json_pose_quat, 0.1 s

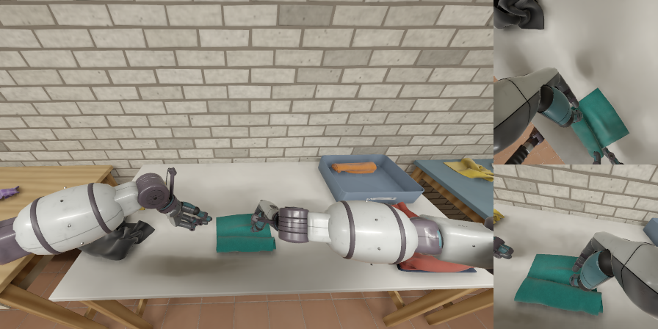R 573 -30 892, 3 41 -91, 99 -12 -2, 0, tips 21 43 153, 24 74 155, 9 54 93. L 583 162 906, 10 -82 -56, -3 -56 83, 1, tips 21 -43 153, 24 -74 155, 9 -54 93. Base. Head 0 38. Camera 175 0 1501, 79 0 -62, 0 -100 0
{"right": {"position": [0.573, -0.030, 0.892], "rotation": [0.146, -0.733, -0.646, -0.151], "gripper": 0.000, "thumb": [0.021, 0.043, 0.153], "index": [0.024, 0.074, 0.155], "middle": [0.009, 0.054, 0.093]}, "left": {"position": [0.583, 0.162, 0.906], "rotation": [0.468, 0.882, 0.011, 0.051], "gripper": 0.001, "thumb": [0.021, -0.043, 0.153], "index": [0.024, -0.074, 0.155], "middle": [0.009, -0.054, 0.093]}, "base": [0.000, 0.000, 0.000], "head": [-0.001, 0.663]}

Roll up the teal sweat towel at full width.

{"right": {"position": [0.584, -0.037, 0.896], "rotation": [0.133, -0.724, -0.662, -0.138], "gripper": 0.001, "index": [0.024, 0.073, 0.155]}, "left": {"position": [0.593, 0.158, 0.910], "rotation": [0.432, 0.894, -0.076, 0.092], "thumb": [0.022, -0.042, 0.153]}}
